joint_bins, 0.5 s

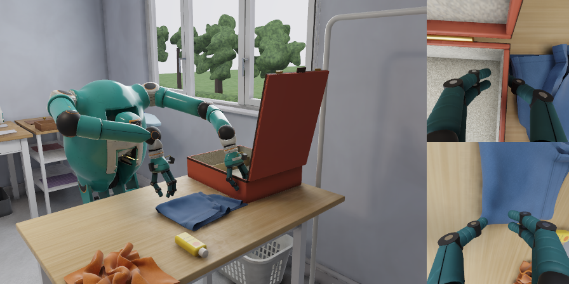R joints 85 42 -83 95 -109 71 -111, 507 -79 82, 24 2 -97, 96 11 24, 35, tips 0 -27 145, 12 25 147, -12 26 146. L joints 75 42 -69 63 -111 62 -60, 657 210 67, 37 -4 -93, -16 -99 -2, 24, tips 0 21 145, 12 -20 147, -12 -20 147. Torso joints 484. Base. Camera 1547 -903 624, -66 71 -25, 73 68 -1

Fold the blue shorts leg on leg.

130 129 129 129 130 130 128 72 128 128 128 128 128 128 128 128 128 128 128 128 128 128 128 128 47 128 128 128 128 128 128 128 128 128 128 128 128 128
